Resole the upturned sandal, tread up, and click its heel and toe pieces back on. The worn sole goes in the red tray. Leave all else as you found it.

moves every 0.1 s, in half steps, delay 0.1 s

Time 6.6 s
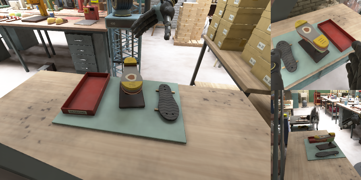C539 R518550419450557435422504562152t500408676i530590678m500590678r470590678e503417511

hold
Ri500503499r500503499
Ri500513494r500513494
Ri500520490r500520490
Ri500528482r500528482
Ri500522485r500522485
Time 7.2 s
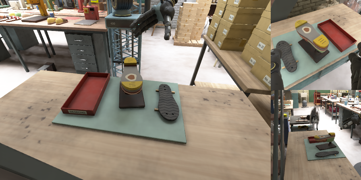C539 R518550419450557435422504562152t500408676i530609669m500590678r470609669e503417511

Ri500515489r500515489
Ri500507494r500507494
hold
hold
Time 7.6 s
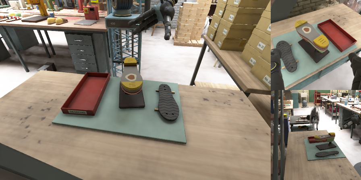C539 R518550419450557435422504562152t500407676i530622660m500590678r470622660e503417511

R496500498502498499500t500504500m500497500
R491502494502494499500t500507500m500493500
R479504486506486498500t500510500m500490500
R470508477510476497500t500511500m500490500
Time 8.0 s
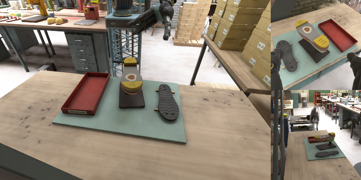C539 R516551417455560433418503557142t500416676i530621661m500581679r470621661e501416511

R460508470512470496500t500510499m500490499
R457510467514466495500t500508499m500490499
R455512467515464496500t500506499m500489499
R456514465515464496500t500506500m500489500
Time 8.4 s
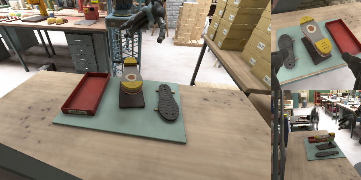C539 R508554410473567431407500536119t500425676i530620661m500568678r470620661e492413514

R455518467516464498500t500507500m500489500
R455522464516466498500t500508500m500494500
R456526465516466501500t500508500m500495500
R457534467516466501500t500509500
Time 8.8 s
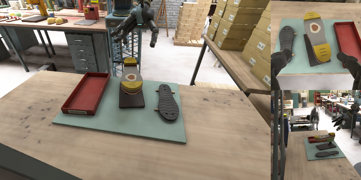C539 R500558404488574434401498516105t500432676i530620661m500560678r470620661e485413512

R463540471514468502500t500499500m500494500
R466546475511472502500t500508501i500501499m500481500r500501499
R476540481508480501500t500499500i500504496m500500501r500504496
R484532489506488501500t500504499m500505500
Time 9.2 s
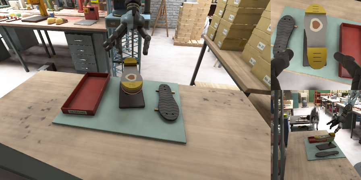C539 R494567399499579439400496496088t500437677i530619662m500549678r470619662e477417503

R495518494503492500500t500503499i500503497m500509500r500503497
Ri500503497r500503497
Ri500503497r500503497
Rt500501500i500503497m500501500r500506494
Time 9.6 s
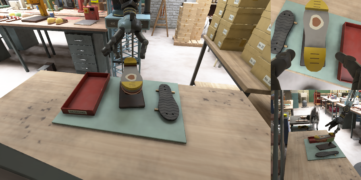C539 R493569398501580440400496492094t500440676i530618663m500557678r470618663e475418501

Ri500507494m500499500
R500504500t500504500m500496500
R501512502499502498500t500507500m500493500
R501524502t500510500m500490500
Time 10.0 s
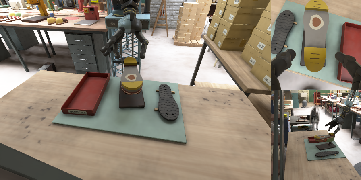C539 R493570398501580440400496493088t500442676i530624658m500554678r470619662e474418500

R500534500t500510500m500495500
R500534500t500505500m500495500
R503528500t500504500m500496500
R500516500m500494499r500505495
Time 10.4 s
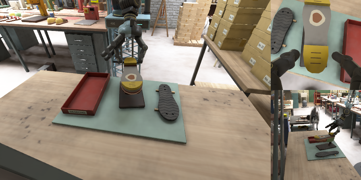C539 R494577398501580440400496493074t500450676i530625657m500547678r470619662e472422494

R500508500t500509499i500497503m500485498r500503498
Rt500501500i500500499m500499500r500506495
Ri500500499m500500501
Rt500501501i500502498
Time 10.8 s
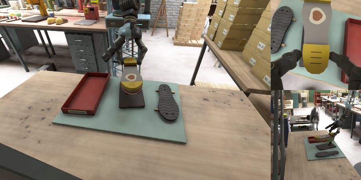C539 R494578398501580440400496493065t500453675i530623658m500542678r470624658e471422493

Rt500506500
Rt500510500
Rt500512500
Rt500504500m500499500
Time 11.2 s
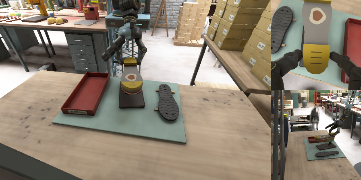C539 R494578398501580440400496493058t500461676i530625657m500542678r470624657e471422493

Rt500503499i500497502m500490498r500499501
Rt500510497i500493506m500479495r500496504
Rt500518495i500493506m500470492r500492507
R500496500t500519495i500492506r500491507
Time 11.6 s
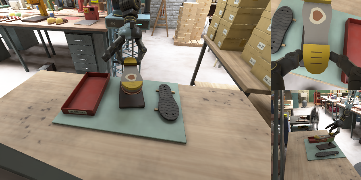C539 R494578398501580440400496493054t500461675i530619662m500538677r470619662e471422493

R500490500t500521494i500492506m500471492r500492506
R500484500t500521495i500492506r500492506
R500484503i500492505r500492505
R501488502i500492505r500492505
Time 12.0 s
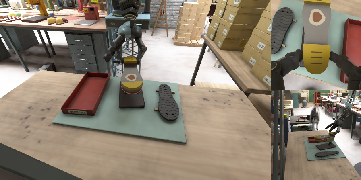C539 R494575398501580440400496493053t500461675i530609669m500538677r470609669e472421495

Ri500492505r500494504
Ri500492505r500493504
Ri500492504
Ri500494503r500497502
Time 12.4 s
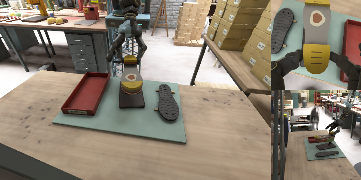C539 R494575398501580440400496493053t500462675i530601674m500538677r470602673e472421495

R498492501t500518496i500495502m500473493r500497501
R499478498t500516496i500496502m500475494
R508464487500498500500m500476494r500499500
R520458467502494499500t500515497m500477495r500497501
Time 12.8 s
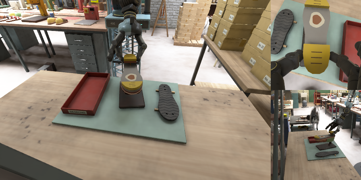C539 R495570397502580440400496492053t500461675i530595676m500538678r470599674e474419498

R538468441500490500500r500496502
R551484419501486502500t500514497m500478495
R559498405501484502500r500497501
R562498403500484500500
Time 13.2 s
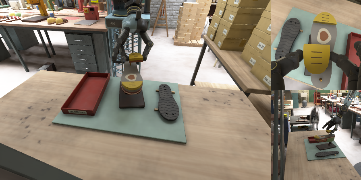C539 R503567382507580441401496484054t500461675i530595677m500538678r470595676e485422495

R559500405498484501500
R559498405498484501500
R562502403498484501500
R562504403500484500500
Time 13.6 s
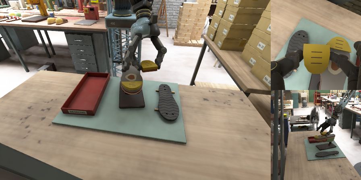C539 R516567362513581442404496472054t500461675i530594677m500538678r470594676e497431485

R558512404500484500500
R557524407499484498500m500479495
R552540410497482500500
R549554415497482500500
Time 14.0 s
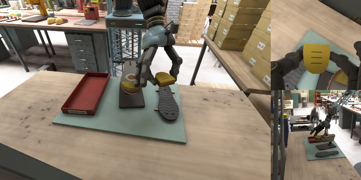C539 R528572343520581445408496461054t500461675i530594677m500538678r470594676e504445472

R546566422497482500500
R541578429499484498500
R536586435499484498500
R533592440499484498500
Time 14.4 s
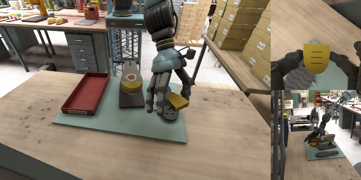C539 R538589327527581448415495448054t500461675i530594677m500538678r470594676e506464458

R532592443497486500500
R531592444497486500500
R523582457499490498500
R509570478499494498500
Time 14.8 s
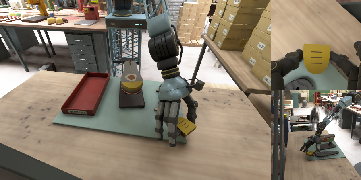C539 R545606317531581451420495441054t500461675i530594677m500538678r470594676e506485447

R500548493
R496530498t500513497m500480495
R497516500t500506499m500490498
R498508501t500499500m500500501
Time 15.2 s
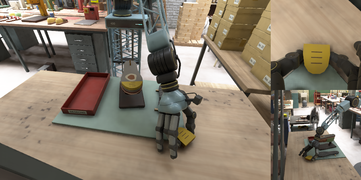C539 R545611316531581450420494441054t500461675i530594677m500539678r470595676e505491445

Rm500501500
Rt500499500
Rm500500499
Rt500499500m500501500
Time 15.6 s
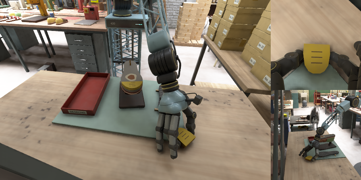C539 R545612316531581450420494441058t500460676i530594677m500541678r470595676e505491445

Rt500494500i500504498m500505500r500502499
Rt500489500i500516491m500509500r500514492
Rt500488500i500517491m500510500r500523486
Ri500516490m500506500r500521487
